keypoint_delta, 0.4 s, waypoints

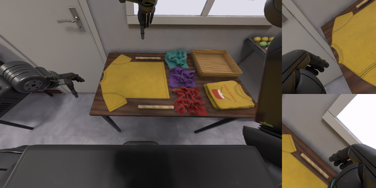R 8 209 464, 0 100 0, 0 0 100, 81, tips 13 -10 103, 18 89 104, 3 90 105, -11 90 102, -24 88 86. L -308 383 276, 13 99 -4, 8 -5 -100, 81, tips 13 10 103, 18 -89 104, 3 -90 105, -11 -90 102, -24 -88 86. Base. Head 0 58. Camera 1310, 0 85 53, 100 0 0

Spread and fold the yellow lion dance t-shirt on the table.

R500500500500500500500500500 L628596488460506507503498506 B500500500 E500500
